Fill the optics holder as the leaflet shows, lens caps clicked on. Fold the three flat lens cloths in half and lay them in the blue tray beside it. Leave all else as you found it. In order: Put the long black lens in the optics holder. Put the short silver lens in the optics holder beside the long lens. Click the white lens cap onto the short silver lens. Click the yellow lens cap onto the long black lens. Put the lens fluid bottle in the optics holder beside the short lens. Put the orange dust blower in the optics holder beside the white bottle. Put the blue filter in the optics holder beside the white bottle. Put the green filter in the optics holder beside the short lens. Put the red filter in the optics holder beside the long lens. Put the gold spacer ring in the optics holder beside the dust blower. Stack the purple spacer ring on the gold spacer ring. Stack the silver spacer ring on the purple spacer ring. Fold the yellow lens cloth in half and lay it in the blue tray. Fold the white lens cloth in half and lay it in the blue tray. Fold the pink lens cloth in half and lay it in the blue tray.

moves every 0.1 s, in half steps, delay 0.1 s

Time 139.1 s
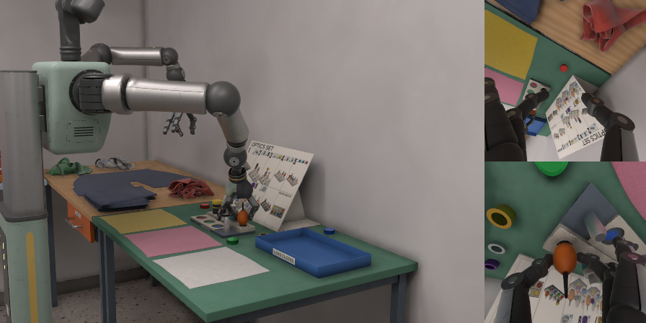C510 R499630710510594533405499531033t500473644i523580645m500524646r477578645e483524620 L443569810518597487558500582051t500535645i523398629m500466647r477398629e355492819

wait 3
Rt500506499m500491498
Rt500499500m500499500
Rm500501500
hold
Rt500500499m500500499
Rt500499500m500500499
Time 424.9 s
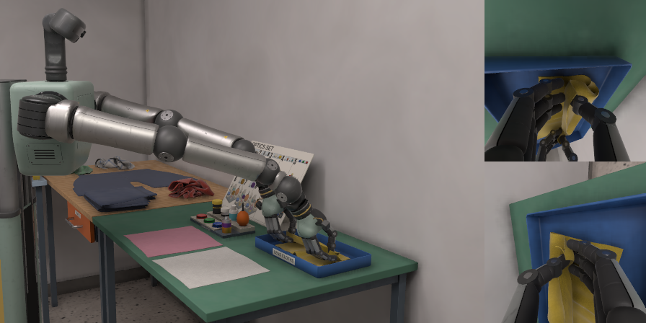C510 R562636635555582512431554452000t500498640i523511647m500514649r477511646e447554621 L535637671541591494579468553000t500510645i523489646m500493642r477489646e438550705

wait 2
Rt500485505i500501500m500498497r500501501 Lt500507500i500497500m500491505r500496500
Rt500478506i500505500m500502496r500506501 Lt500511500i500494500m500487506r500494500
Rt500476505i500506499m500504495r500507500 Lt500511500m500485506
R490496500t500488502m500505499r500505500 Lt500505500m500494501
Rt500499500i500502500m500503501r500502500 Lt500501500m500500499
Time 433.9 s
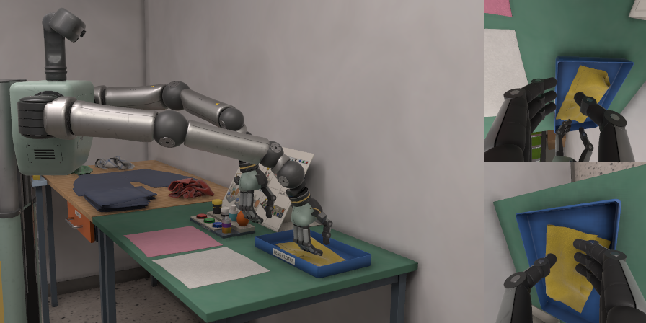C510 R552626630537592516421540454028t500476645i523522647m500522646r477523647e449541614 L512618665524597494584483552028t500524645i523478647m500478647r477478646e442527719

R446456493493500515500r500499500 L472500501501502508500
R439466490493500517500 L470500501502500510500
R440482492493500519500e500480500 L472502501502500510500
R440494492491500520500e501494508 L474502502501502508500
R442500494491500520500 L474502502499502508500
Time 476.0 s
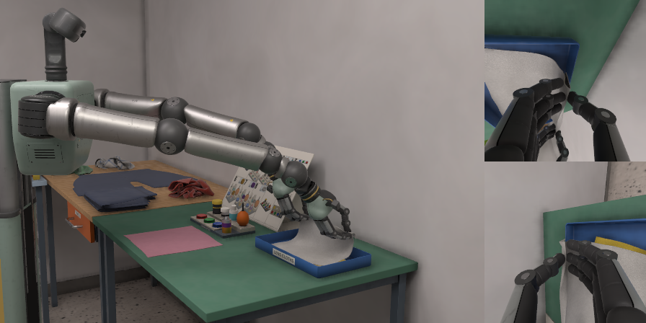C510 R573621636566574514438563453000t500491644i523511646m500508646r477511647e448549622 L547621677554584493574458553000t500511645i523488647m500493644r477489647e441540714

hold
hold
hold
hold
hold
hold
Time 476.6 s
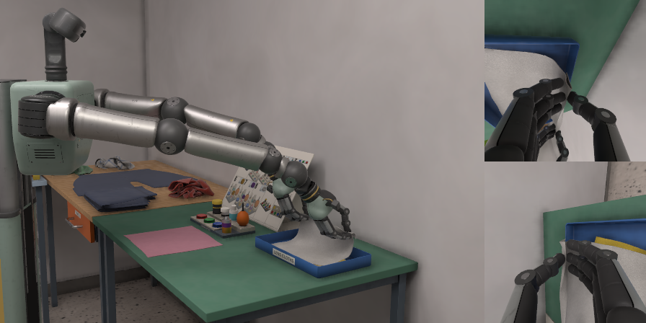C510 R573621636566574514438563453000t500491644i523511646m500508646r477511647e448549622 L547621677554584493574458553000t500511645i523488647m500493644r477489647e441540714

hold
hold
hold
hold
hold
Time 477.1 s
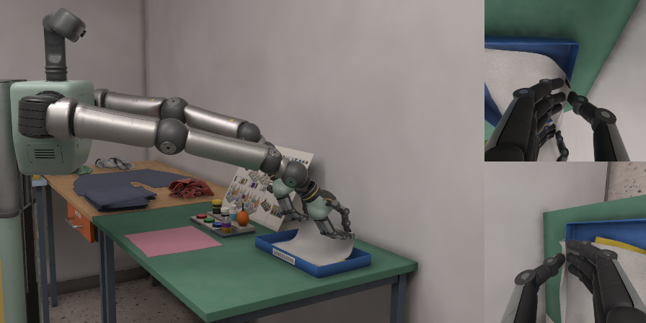C510 R573621636566574514438563453000t500491644i523511646m500508646r477511647e448549622 L547621677554584493574458553000t500511645i523488647m500493644r477489647e441540714

hold
hold
hold
hold
hold
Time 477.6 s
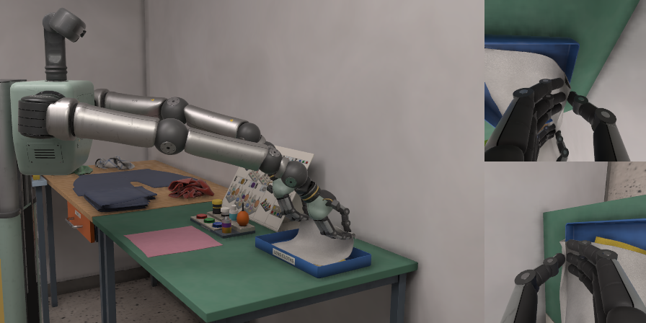C510 R573621636566574514438563453000t500491644i523511646m500508646r477511647e448549622 L547621677554584493574458553000t500511645i523488647m500493644r477489647e441540714

hold
hold
hold
hold
hold
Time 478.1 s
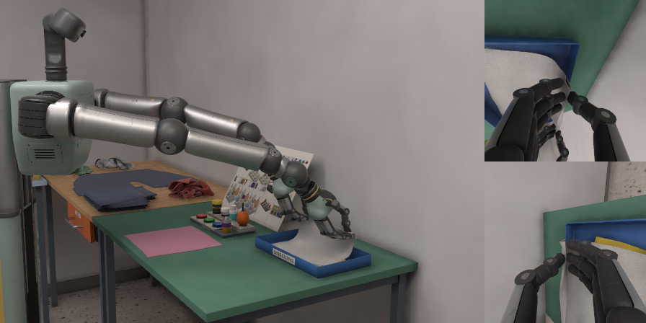C510 R573621636566574514438563453000t500491644i523511646m500508646r477511647e448549622 L547621677554584493574458553000t500511645i523488647m500493644r477489647e441540714

hold
hold
hold
hold
hold
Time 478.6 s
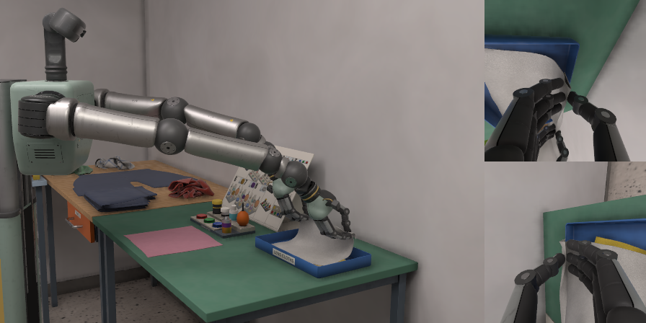C510 R573621636566574514438563453000t500491644i523511646m500508646r477511647e448549622 L547621677554584493574458553000t500511645i523488647m500493644r477489647e441540714

hold
hold
hold
hold
hold
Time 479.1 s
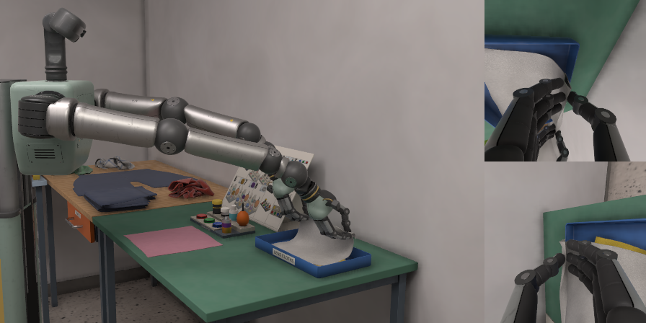C510 R573621636566574514438563453000t500491644i523511646m500508646r477511647e448549622 L547621677554584493574458553000t500511645i523488647m500493644r477489647e441540714

hold
hold
hold
hold
hold
hold
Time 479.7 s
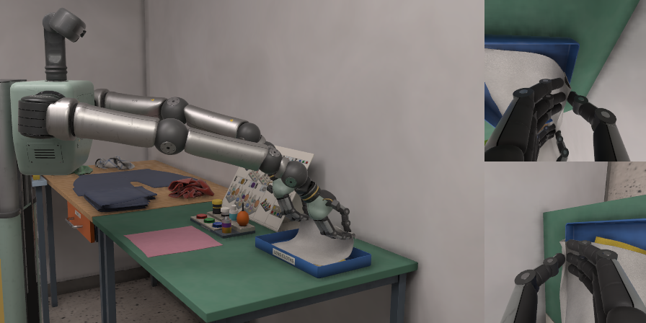C510 R573621636566574514438563453000t500491644i523511646m500508646r477511647e448549622 L547621677554584493574458553000t500511645i523488647m500493644r477489647e441540714

hold
hold
hold
hold
R483500495498502502500e499508504 L488502502
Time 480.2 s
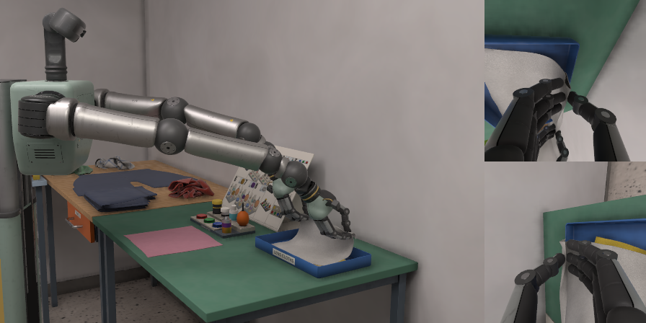C510 R573621636566574514438563453000t500491644i523511646m500508646r477511647e448549622 L547621677554584493574458553000t500511645i523488647m500493644r477489647e441540714

R474504490497502507500e500504502 L482506501
R466508490497500509500e500496488 L478508500500500502500
R464508490497500509500e502488477 L475510498501500504500
R461506486495500509500e501486471 L473512495499500504500
R459508487496500511500e500486476 L469512495499500506500
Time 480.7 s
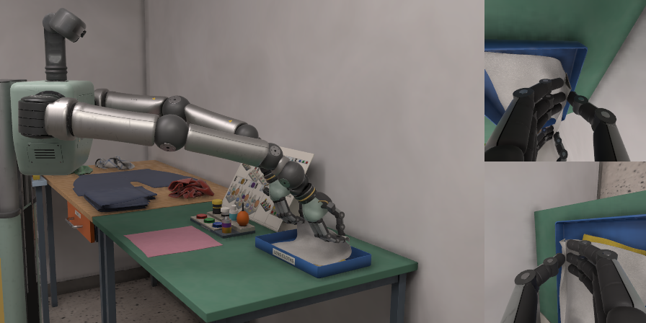C510 R566623634560579511434558452000t500491644i523511646m500508646r477511647e448545615 L543624675552585492574460553000t500511645i523488647m500493644r477489647e442539717

R459510489496502513500 L467512496501500508500
R459510489496502513500 L466514494501500508500
R461514488494500513500 L466518494499500506500
R466516490494500515500 L469520495499500506500
R468518491496500513500 L473520497499500508500
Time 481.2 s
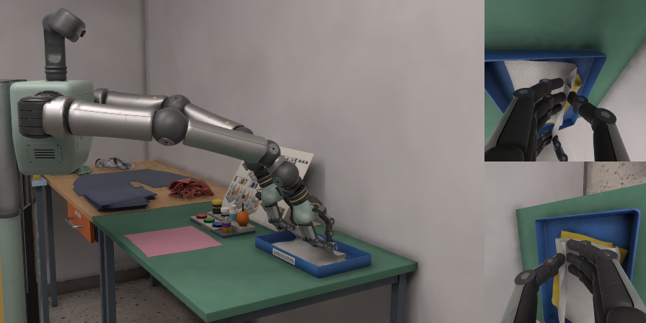C510 R557628630550586508427547450000t500491644i523511646m500508646r477511647e448542611 L535629673546588492577464553000t500511645i523488647m500494644r477489647e443539719

R470518493496500511500 L475520496501500508500
R472516491496502511500 L477518494501500506500m500510495
R476514492496502511500 L477518496501500506500
R479514494497500509500 L479518496501500506500
R481512497497500507500 L486516498501500504500
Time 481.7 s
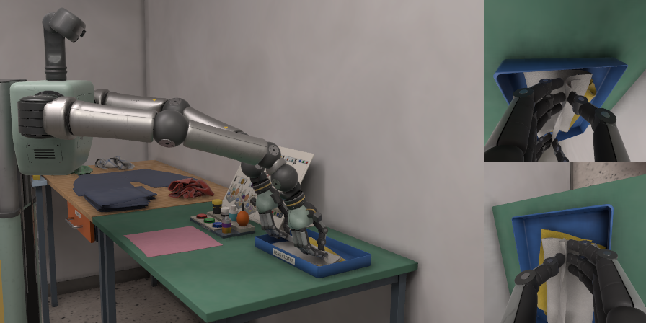C510 R552632628542591505423539449000t500491644i523511646m500508646r477511647e448543613 L530635671540591493579469553000t500511645i523488647m500494644r477489647e442542716

R485508496 L490508500
hold
hold
hold
hold
hold
Lm500510495
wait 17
Lm500510495
hold
hold
hold
hold
hold
hold
hold
hold
hold
hold
hold
hold
Lm500510495
hold
hold
hold
hold
hold
hold
hold
hold
hold
hold
hold
hold
hold
hold
R494496501t500496501m500503500 Lt500502500m500493504
R496496503t500491501i500504500m500508500r500504500 L496496503t500507500i500496500m500488505r500496500
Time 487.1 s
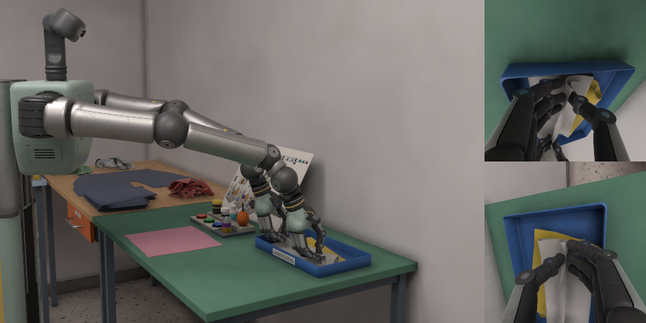C510 R551634628541591504422537449000t500491644i523511646m500508646r477511647e448544614 L529636670540592493579469553000t500511645i523488647m500494643r477489647e442542715

Rt500486501i500507500m500513500r500507500 Lt500510499i500494500m500484504r500493500
R494496503t500490501m500509501 L496496503t500508499m500491501r500494500
R494494501t500496500m500504500 Lt500504500m500497500
R492492501r500502500 L496494503t500501500m500501499
R492486499m500499500 L492488501500500502500i500499500
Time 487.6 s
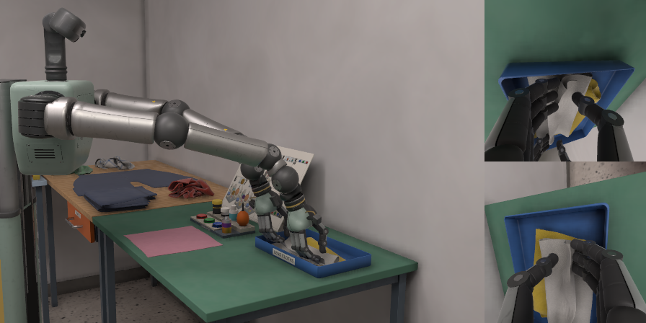C510 R551633628540591504422537449021t500480645i523518646m500519646r477517647e449544616 L529636670540592493579469553022t500520645i523483647m500481647r477482647e442542715

R489480498 L490480500
R487476498502500502500 L487474498
R487470498 L490470500502500500500
R492468499502500502500 L492468499504500501500
R494468503504498499500 L494464499
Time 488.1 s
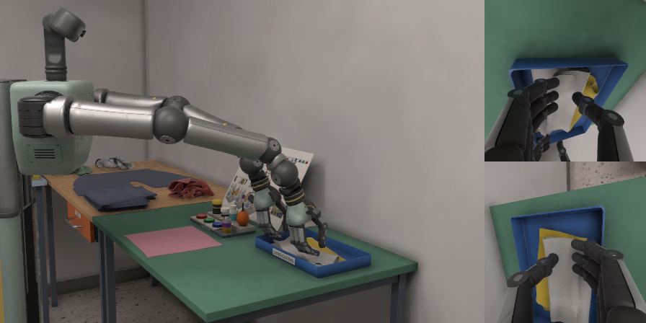C510 R550628627540592505422537450020t500480645i523518646m500518647r477518647e449539611 L528630670539592494580470552021t500520645i523482647m500482646r477482647e442538715

R496466503 L496462503502498500500
R498468500502500500500 L499462506504498497500
R499478504502500500500 L499476504
L496490503500500500500
hold
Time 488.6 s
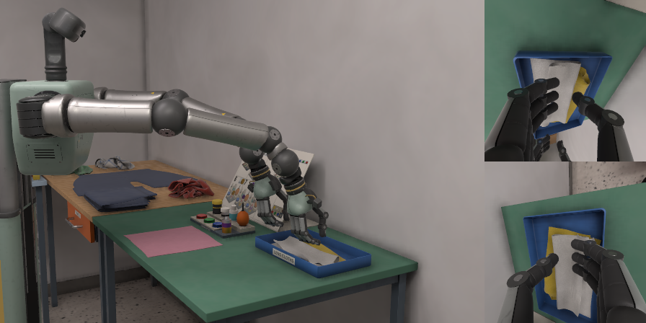C510 R551621628540591507422538450020t500480645i523518646m500518647r477518647e448535609 L528622670540592497579468552021t500520645i523482647m500482646r477482647e442533715

hold
hold
hold
R490496502
hold
hold
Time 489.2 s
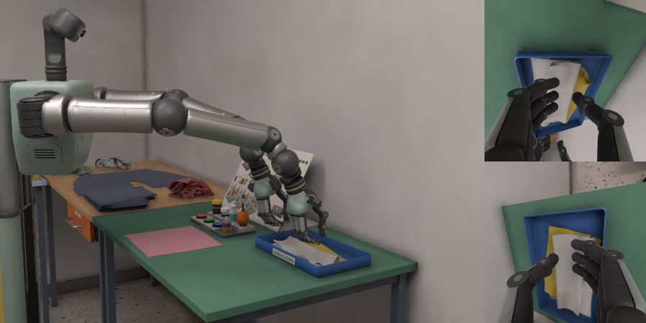C510 R551621628540591508422538450020t500480645i523518646m500518647r477518647e448535608 L528622670539592497579468552021t500520645i523482647m500482646r477482647e442533715

hold
hold
Le499522494
Le499536496
L495502505e501536496
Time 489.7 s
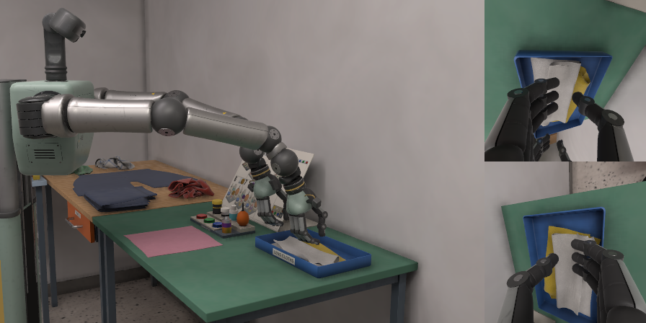C510 R551621628540591508422538450020t500480645i523518646m500518647r477518647e448535608 L528622670539592497579468552021t500520645i523482647m500482646r477482647e442534715

Le499530494
Le498530490
Le497526492
L492500503e499524492
Le497530496
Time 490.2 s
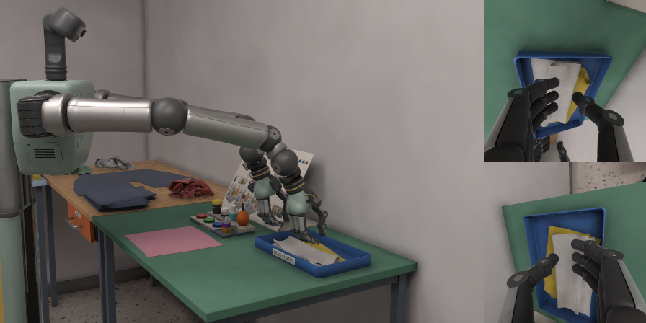C510 R551621628540591508422538450020t500480645i523518646m500518647r477518647e448535608 L528622670539592497579468552021t500520645i523482647m500482646r477482647e442543717

L496498503500500500500e497524494
Le495526493
L494498499
Le496524499
Le496530503
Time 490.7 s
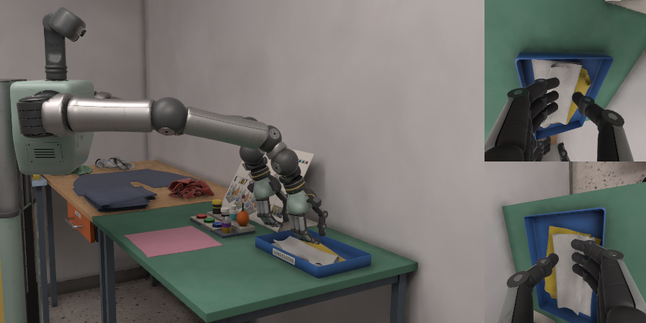C510 R551621628540591508422538450020t500480645i523518646m500518647r477518647e448535608 L528622670539592497579468552021t500520645i523482647m500482646r477482647e442550718

Le494532501
Le494530503
Le494530503
L496498501e492534501
L496498501500502500500e490536500
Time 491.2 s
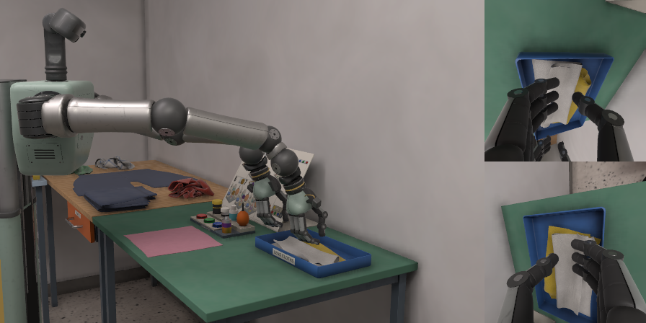C510 R551621628540591508422538450020t500480645i523518646m500518647r477518647e448535608 L528622670539592497579468553021t500520645i523482647m500482646r477482647e440559720

Le487538498
L496498501e487538496
Le485538496
L496498501500500498500e485536494
Le483536493
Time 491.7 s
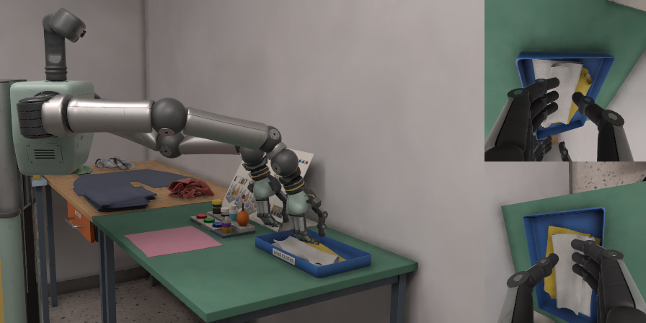C510 R551621628540591508422538450020t500480645i523518646m500518647r477518647e448535608 L528622670539592497579468552021t500520645i523482647m500482646r477482647e436570720

Rt500499500i500501500m500502500r500502500 L498498500t500501500i500498500m500498500r500498500e484532491
R499496504500500498500t500495500i500505500m500505500r500505500 L502496502t500505500i500495500m500495500r500495500e493514493
R502494510501500496500t500492500i500508500m500508500r500508500 L507494505501500496500t500508500i500491500m500492500r500492500
R506490513503500495500t500489500i500511500m500510500r500510500 L513492506t500511500i500489500m500490500r500490500
R506490513503500495500t500488500i500511500m500511500r500511500 L515492506501498496500t500512500i500489500m500489500r500489500
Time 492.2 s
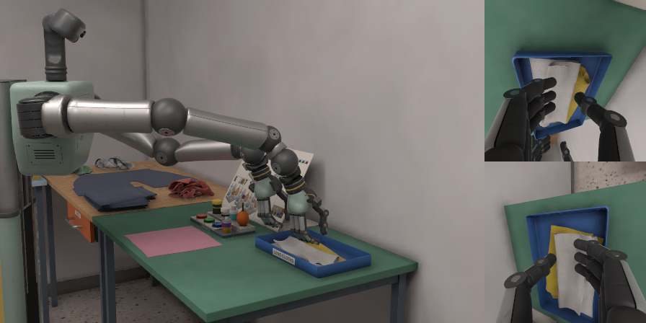C510 R552620629542590509423541450034t500473645i523525646m500525647r477525647e448535608 L530622670540592497579467552035t500527645i523474647m500474646r477474647e434574719

R507492515503500493500t500488500i500512500m500512500r500512500 L517490505499498494500t500512500i500489500m500488500r500488500
R508494513501500494500t500488500i500512500m500512500r500512500 L515492506499500494500t500512500i500489500m500488500r500488500
R508494513503500493500t500488500i500512500m500512500r500512500 L517492507501500494500t500512500i500488500m500488500r500488500
R509494517503498491500t500487500i500511500m500512500r500512500 L519494507501500494500t500513500i500488500m500488500r500488500
R511494516503498491500t500487500i500511500m500512500r500512500 L519496507501500494500t500513500i500488500m500488500r500488500
